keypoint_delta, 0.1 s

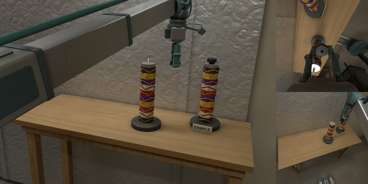R 150 217 1047, 1 100 0, 3 0 -100, 35. Camera 506, 1 31 95, 100 -3 0

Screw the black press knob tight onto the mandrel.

R479472504491499490509499513
